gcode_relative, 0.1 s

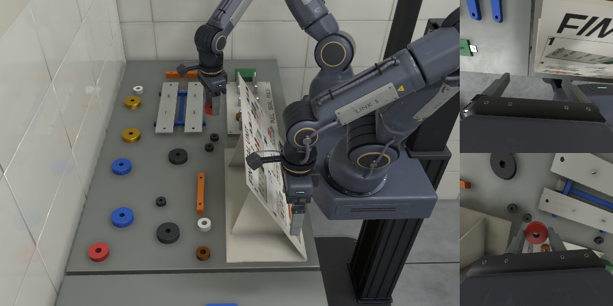R 424 -161 968, 0 0 -100, 39 -92 0, 47. L 252 328 1044, 0 0 -100, 0 -100 0, 110. Base. Camera 405 976 1759, -2 -76 -65, -100 3 0

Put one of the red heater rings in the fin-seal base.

T1 G91 G1 X-12.8 Y-18.7 Z1.7 A0.1 B-0.1 C-3.0 S37.4
